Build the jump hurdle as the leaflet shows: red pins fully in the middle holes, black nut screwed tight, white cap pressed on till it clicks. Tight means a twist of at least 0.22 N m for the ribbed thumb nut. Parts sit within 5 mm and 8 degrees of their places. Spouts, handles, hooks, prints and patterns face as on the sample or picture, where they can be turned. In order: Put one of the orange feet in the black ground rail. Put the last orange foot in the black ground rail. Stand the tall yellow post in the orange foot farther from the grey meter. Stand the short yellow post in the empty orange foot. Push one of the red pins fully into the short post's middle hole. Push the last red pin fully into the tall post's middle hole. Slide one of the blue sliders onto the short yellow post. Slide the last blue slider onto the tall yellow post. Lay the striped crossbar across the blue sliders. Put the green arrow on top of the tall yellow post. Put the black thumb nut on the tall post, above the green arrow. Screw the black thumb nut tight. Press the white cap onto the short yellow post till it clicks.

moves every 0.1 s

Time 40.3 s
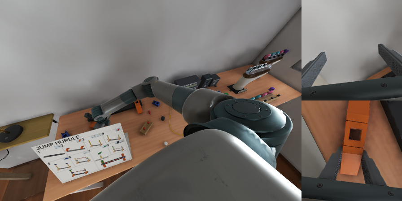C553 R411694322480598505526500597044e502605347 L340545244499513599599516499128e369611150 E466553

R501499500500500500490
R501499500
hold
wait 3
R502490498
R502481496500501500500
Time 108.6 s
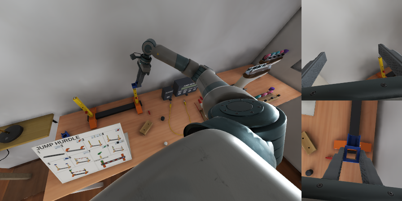C553 R473632380468594489469501595035e573595359 L340545244498513599599516499128e368611150 E466553

R464507500
R481514500
R494513500
R500508499
R501503499
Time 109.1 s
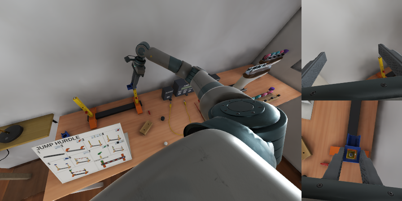C553 R466636380467594488466500594035e564598360 L340545244499513599599516499128e368611150 E466553

hold
hold
hold
hold
hold
R503505500
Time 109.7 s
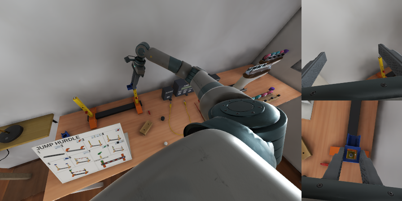C553 R466636380467594488466500594035e564598360 L340545244499513599599516499128e369611150 E466553

R504511501
R504515501
R503517500501500500500
R503521500
R502526500
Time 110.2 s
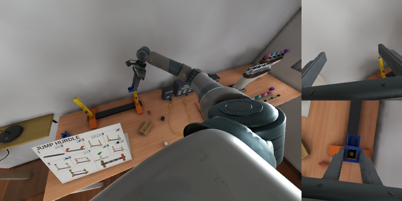C553 R467644380468594488466500594035e565600358 L340545244499513599599516499128e369611150 E466553

R501532500
R501537499
R501536499
R502533499
R502525499
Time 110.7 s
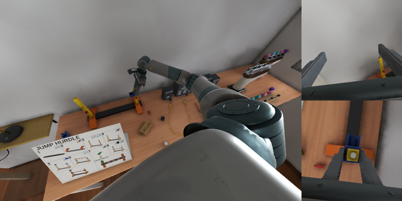C553 R467658380468594488466500594035e566606355 L340545244499513599599516499128e369611150 E466553

R501517499
R501509500
R501503500
hold
hold
R501499500500500500525
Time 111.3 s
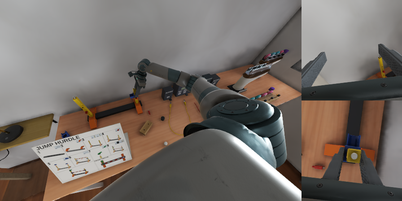C553 R467661380468594489466500594035e566608354 L340545244499513599599516499128e369611150 E466553

hold
hold
hold
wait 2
R504491500
R507481501
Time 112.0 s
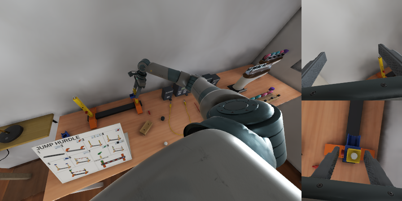C553 R467661380468594488466500594060e566607354 L340545244499513599599516499128e369611150 E466553

R512467504
R515456505
R516446505
R516439505
R514438504
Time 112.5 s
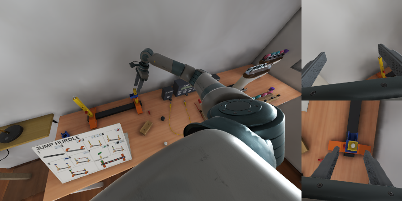C553 R472643382468594489466499594060e570599358 L340545244499513599599516499128e368612150 E466553

R512441504
R508452502
R506464502
R504479501
hold
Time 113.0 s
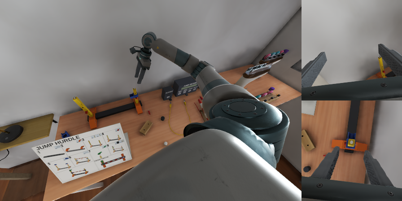C553 R475624384468594489466499594060e571590361 L340545244499513599599516499128e368612150 E466553

hold
hold
R501499499
hold
B500502497
B500506487
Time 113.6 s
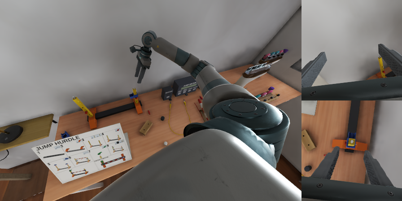C553 R475624384468594489466500594060e570590362 L340545244498513599599516499128e369611149 E466553

B500513473
B501520459
B502527448
B502531439
B502534432
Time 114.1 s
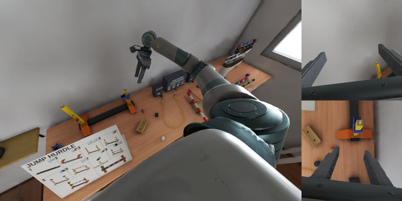C553 R475624384468594489466500594060e568590364 L340545244498513599599516499128e372611147 E466553

B502535428
B503535427
B503534430
B502531435
B501527443
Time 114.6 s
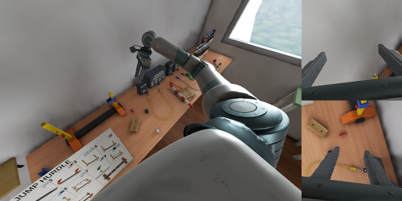C553 R475624384468594489466500594060e569590364 L340545244499513599599516499128e372611148 E466553

B501522454
B501517467
B501510481
hold
hold
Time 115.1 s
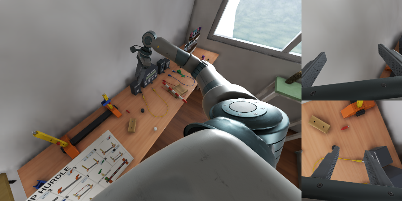C553 R475624384468594489466500594060e572590361 L340545244499513599599516499128e369611150 E466553

hold
hold
hold
hold
hold
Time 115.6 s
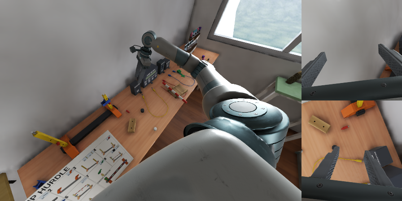C553 R475624384468594489466500594060e571590362 L340545244499513599599516499128e369611150 E466553

hold
hold
E505499
E527495
E557490
E582485
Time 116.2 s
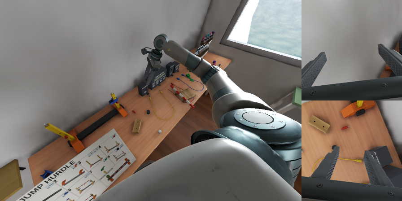C552 R497624385466594493479500598060e589591350 L344546266512513598598516486128e359612168 E474551

E589484
E574487
hold
hold
hold
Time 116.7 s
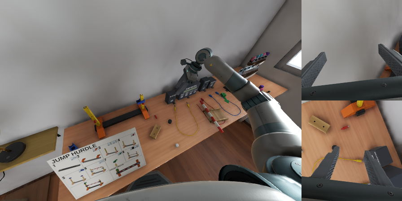C549 R544626377466594503509500600060e621592316 L362547309541513590589516457128e348613211 E491548

hold
hold
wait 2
L499488497
L498478498499500499500
L507480508497501497500
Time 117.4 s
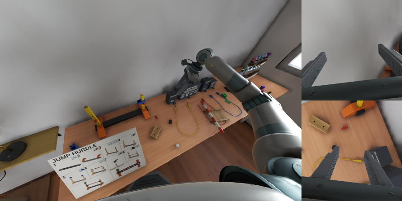C549 R545626377466594504510500600060e622592315 L362543310542513590589515456128e346611213 E491548

L519492519493502495500
L531512528489503493500
L538528529485503491500
L538537526482503489500
L535538522480503488500
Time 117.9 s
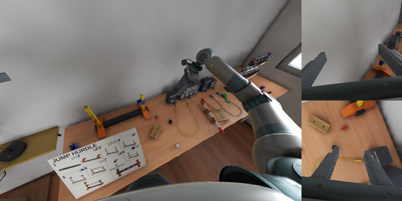C549 R545626377466594504510500600060e622592315 L374549320547523585588499452128e342602213 E491548

L531536519479503488500
L530535517479503488500
L529534517479502489500
L528534516478501490500
L527535515478501490500
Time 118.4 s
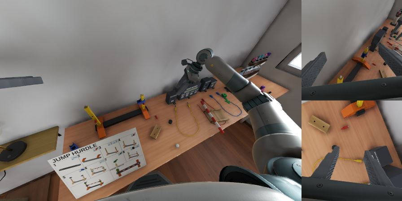C549 R545626377466594504510500600060e622592315 L387565329556541572583467455128e337591214 E491548

L525536514478500491500
L522537511479499492500e487449505
L518537509479499493500e488446506
L514538506480498493500e492455510
L509538503480497494500e496481515
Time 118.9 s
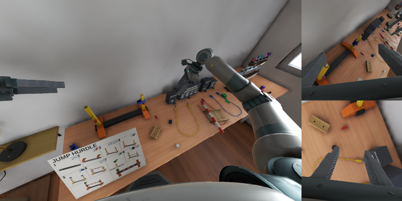C549 R545626377466594504510500600060e622592315 L395582334561554558578446469128e332572216 E491548

L506541500480497494500
L503544498478497495500
L500546496477497495500
L496546493477496496500
L492546490477496496500
